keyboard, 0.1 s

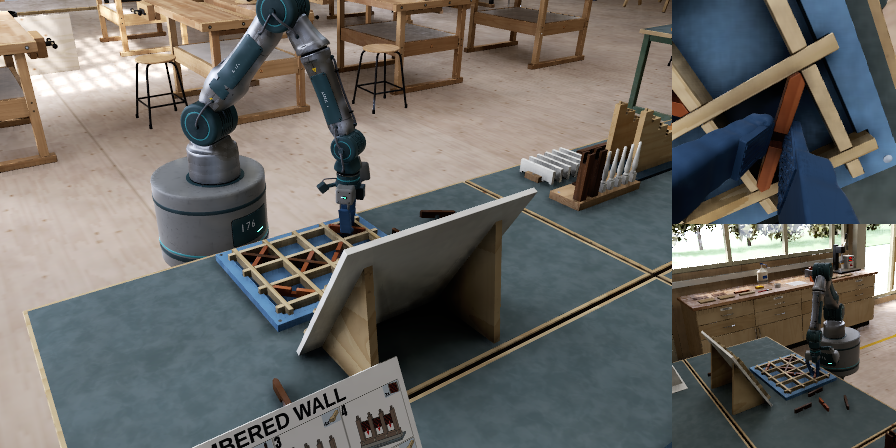R 33 803 1476, 1 100 2, 22 -2 98, 11. Base. Camera 825, 0 47 88, 100 0 0

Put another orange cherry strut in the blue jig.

> f2 x11
